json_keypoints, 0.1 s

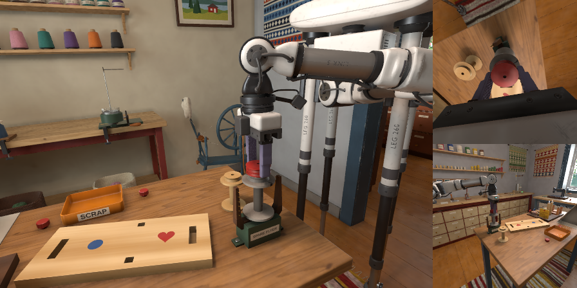R 710 4 183, -1 1 -100, 47 88 0, 53. Base. Camera 1096 280 385, -66 -69 -30, -71 70 -5
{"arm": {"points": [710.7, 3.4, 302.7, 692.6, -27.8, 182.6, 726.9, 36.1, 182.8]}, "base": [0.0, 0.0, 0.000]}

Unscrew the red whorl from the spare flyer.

{"arm": {"points": [710.2, 3.3, 303.7, 708.9, -28.1, 183.6, 709.1, 35.2, 183.8]}, "base": [-0.1, 0.2, 0.000]}
